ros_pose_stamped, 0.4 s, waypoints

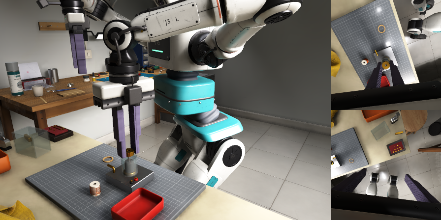R 441 20 249, 0 0 -100, 0 -100 0, 128. L 388 374 95, 0 0 -100, -97 -24 0, 25. Base. Camera 527 885 364, -40 -86 -31, -91 42 -1
right_pose: {position: {x: 0.4406, y: 0.0197, z: 0.2488}, orientation: {x: -1.000, y: 0.000, z: 0.000, w: 0.000}}
right_gripper: {position: 0.1280}
left_pose: {position: {x: 0.3880, y: 0.3736, z: 0.0951}, orientation: {x: -0.787, y: 0.617, z: 0.000, w: 0.000}}
left_gripper: {position: 0.0246}
base: {forward: 0.0000, left: 0.0000, turn_left: 0.000}

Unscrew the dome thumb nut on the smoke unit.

right_pose: {position: {x: 0.4405, y: 0.0197, z: 0.2490}, orientation: {x: -1.000, y: 0.000, z: 0.000, w: 0.001}}
left_pose: {position: {x: 0.3880, y: 0.3736, z: 0.0949}, orientation: {x: -0.922, y: 0.386, z: 0.000, w: 0.000}}
left_gripper: {position: 0.0346}
base: {forward: -0.0002, left: 0.0000, turn_left: 0.000}
